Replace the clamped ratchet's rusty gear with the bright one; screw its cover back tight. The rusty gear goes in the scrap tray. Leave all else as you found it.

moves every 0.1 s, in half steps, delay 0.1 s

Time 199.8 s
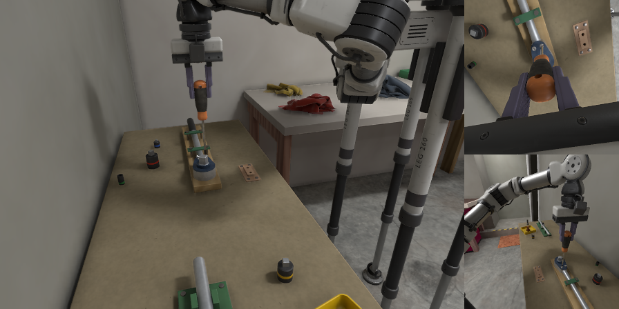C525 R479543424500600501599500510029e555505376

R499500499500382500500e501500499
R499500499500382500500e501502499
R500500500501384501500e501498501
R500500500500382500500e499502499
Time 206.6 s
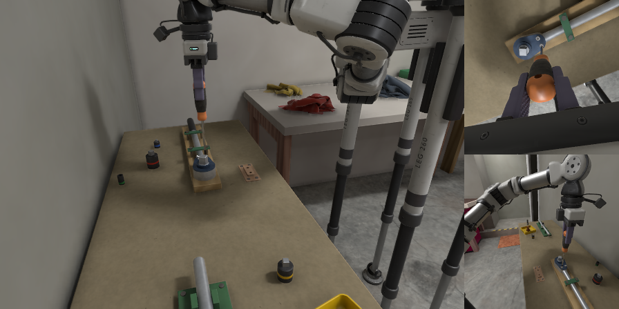C525 R479543423499600500490500599029e555505376

R501500499500382500500e500494503
R500500500500382500500e497500500
R500500500500382500500e496502501
R500498500500382500500e497498503
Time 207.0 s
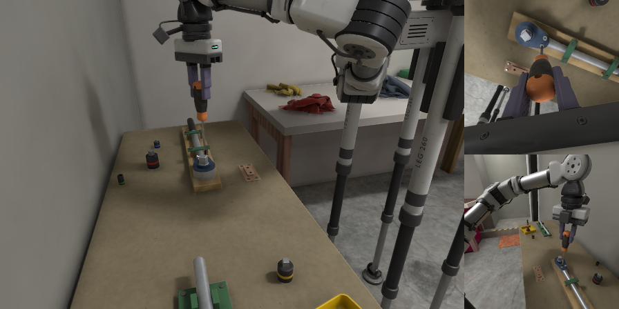C525 R479543423499600499426500567029e555504377

R500500500500390500500e496506499
R500500500500430500500e493510496
R500500500501472499500
hold
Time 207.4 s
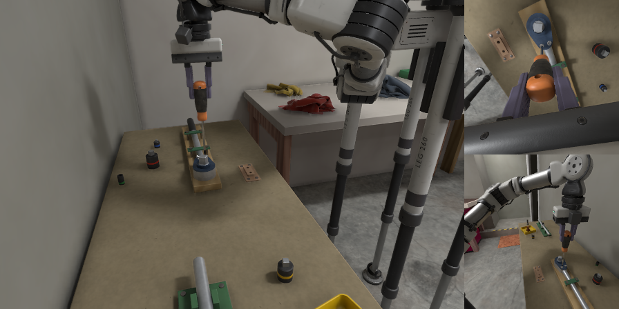C525 R479543423500600498400500492029e553505377

hold
R500500500500488500500
R500502500500478500500
R500506500500482500500
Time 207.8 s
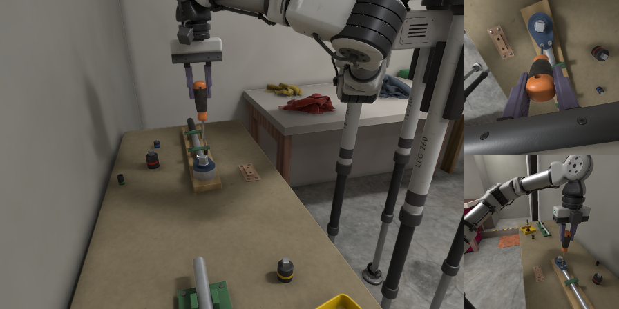C525 R479543423501600499401501487029e553505377

R500510500500500500500
R500510500500544500500
R500504500500586500500
R500504500500610500500
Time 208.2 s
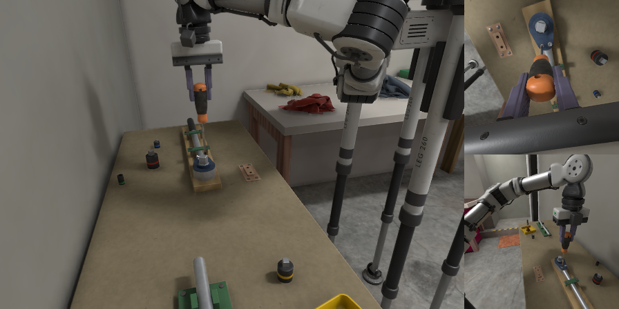C525 R479545423500600498400500490029e553505376

R500504500500614500500
R500504500500614500500e493526493
R500504500500616500500
R500504500500616500500e503504497
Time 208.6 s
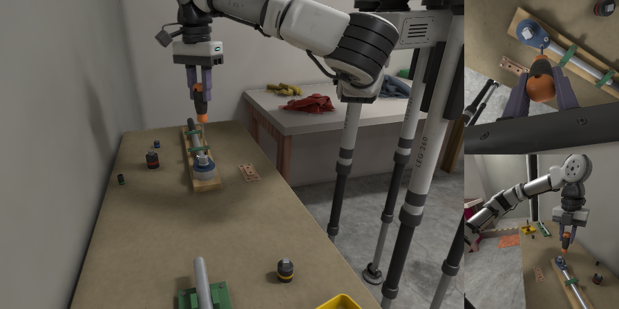C525 R479545423499600498423500563029e551512374

R500504500500616500500e500506497
R500504500500614500500e507496499
R499504501500616500500e499508499
R499504501500616500500e501502499
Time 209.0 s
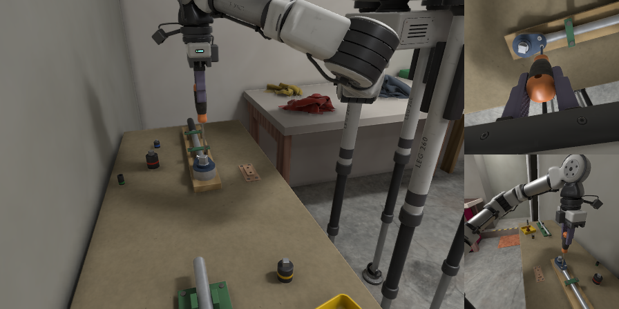C525 R479545423498600500483500598029e551513374

R500504500500616500500e497508497
R500504500500614500500e504498499
R500504500500614500500e499506499
R500504500500614500500e500500500
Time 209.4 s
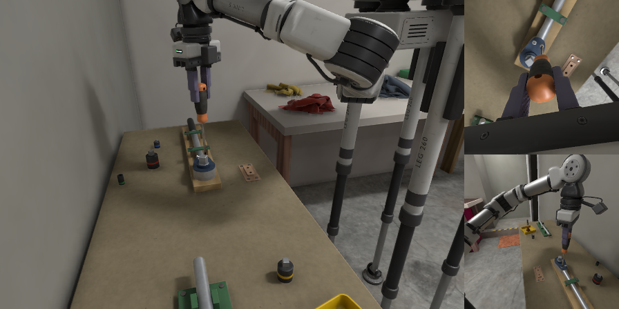C525 R479545424499600501567500574029e551513374

R500504500500616500500e496508499
R500504500500616500500e500500500
R500504500500616500500e499500501
R500504500500614500500e503490503
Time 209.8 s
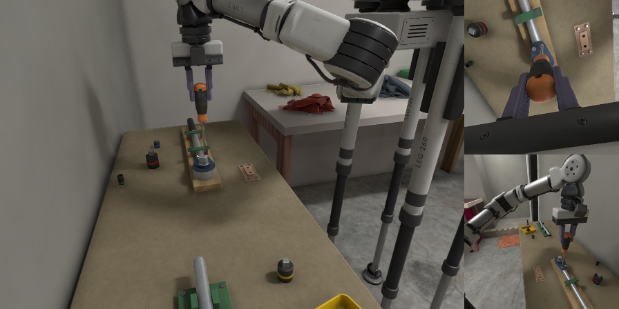C525 R479545424500600501600500503029e550514374

R500504500500614500500e496500501
R500504500500616500500e497502500
R500504500500616500500e494506500
R500504500500616500500e499498501
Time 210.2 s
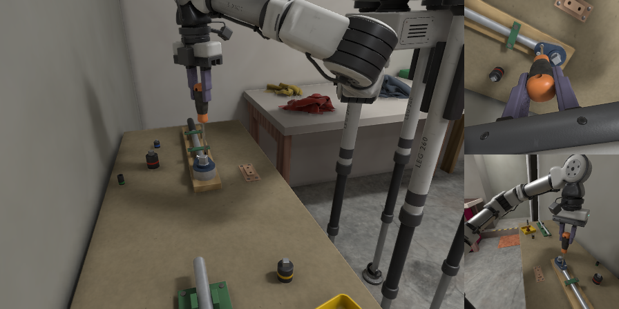C525 R479545423501600501571500430029e550513374

R500504500500608500500
R500504500500570500500
hold
hold
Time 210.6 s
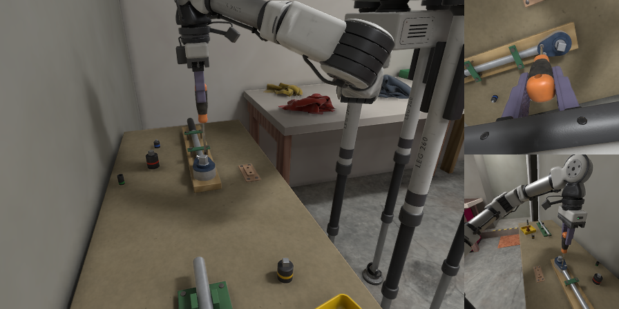C525 R479545423501600500510500400029e549515374

hold
R499496501501486499500
R499492501501466499500
R499490501500430500500e518464507
